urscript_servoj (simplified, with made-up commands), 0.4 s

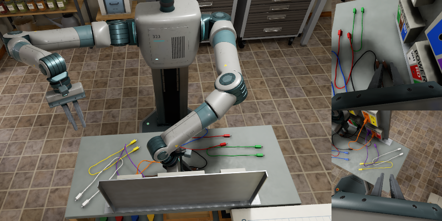R joints 118 73 -101 122 97 -84 30, 527 -384 226, 29 10 -95, 34 -94 0, 22. L joints 94 0 -113 67 91 -95 155, 674 48 19, 1 45 -89, 100 -2 0, 26. Torso joints 687. Base. Camera 1130 -25 1002, -64 -1 -77, 4 100 -5
right: servoj([2.0680, 1.2755, -1.7594, 2.1333, 1.6874, -1.4639, 0.5163])
right: rq_move(212)
left: servoj([1.6353, -0.0050, -1.9706, 1.1647, 1.5863, -1.6531, 2.6970])
left: rq_move(204)
set_torso([0.687])
set_base([0.000, 0.000, 0.0000])

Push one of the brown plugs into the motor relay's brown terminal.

left: servoj([1.6342, -0.0007, -1.9713, 1.1687, 1.5847, -1.6523, 2.6976])
left: rq_move(255)
